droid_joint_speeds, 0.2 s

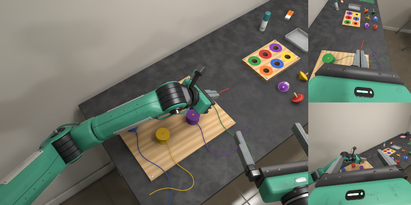R joints 38 48 7 142 -116 75 27, 496 -264 1221, 86 49 -13, 48 -87 -5, 110. L joints 59 4 -53 83 -148 64 21, 741 -132 961, 63 -50 -59, -62 -78 -1, 1. Torso joints 573. Camera 203 -159 1712, 50 23 -84, 35 -94 -5

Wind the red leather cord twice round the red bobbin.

[0.00, 0.00, 0.00, 0.00, 0.00, 0.00, 0.00, 0.00, -0.20, 0.22, -0.08, 0.78, 0.06, 0.39, 0.16, 1.00, 0.000]
